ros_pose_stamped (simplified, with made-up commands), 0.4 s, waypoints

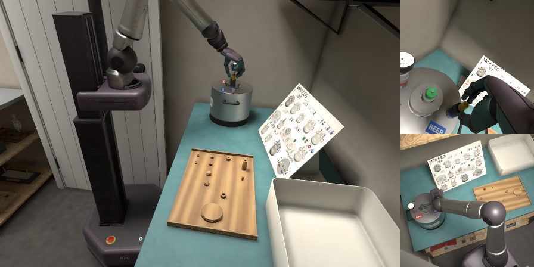R 552 122 1055, 6 2 -100, 98 -21 6, 23, tips 15 28 124, 24 66 126, 6 66 126, -10 40 66, -22 39 58. Base. Camera 290 -996 1394, 9 85 -51, 100 -8 4
pose: {position: {x: 0.5523, y: 0.1215, z: 1.0554}, orientation: {x: 0.777, y: 0.629, z: 0.029, w: 0.013}}
gripper: {position: 0.0228}
thumb: {thumb_x: 0.0149, thumb_y: 0.0279, thumb_z: 0.1238}
index: {index_x: 0.0238, index_y: 0.0657, index_z: 0.1255}
middle: {middle_x: 0.0063, middle_y: 0.0658, middle_z: 0.1257}
ring: {ring_x: -0.0099, ring_y: 0.0405, ring_z: 0.0655}
little: {little_x: -0.0216, little_y: 0.0395, little_z: 0.0583}
base: {forward: 0.0000, left: 0.0000, turn_left: 0.000}

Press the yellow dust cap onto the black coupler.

pose: {position: {x: 0.5392, y: 0.1182, z: 1.0831}, orientation: {x: 0.777, y: 0.629, z: 0.029, w: 0.013}}
gripper: {position: 0.0371}
thumb: {thumb_x: 0.0149, thumb_y: 0.0159, thumb_z: 0.1248}
index: {index_x: 0.0238, index_y: 0.0777, index_z: 0.1255}
middle: {middle_x: 0.0063, middle_y: 0.0778, middle_z: 0.1257}
ring: {ring_x: -0.0099, ring_y: 0.0406, ring_z: 0.0658}
little: {little_x: -0.0216, little_y: 0.0395, little_z: 0.0593}
base: {forward: 0.0001, left: 0.0000, turn_left: 0.000}
